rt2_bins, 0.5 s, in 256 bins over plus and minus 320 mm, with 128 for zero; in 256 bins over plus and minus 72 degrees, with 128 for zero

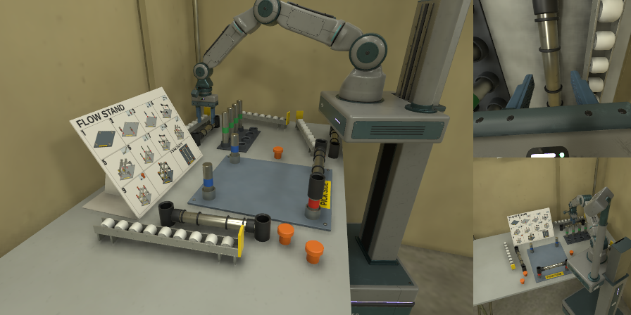R 653 -211 822, 0 -1 -100, 97 -26 0, 54. Base. Camera 487 1030 1227, 2 -90 -43, -100 -2 0

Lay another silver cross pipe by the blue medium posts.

0 128 128 111 128 128 128 129 128 128 128
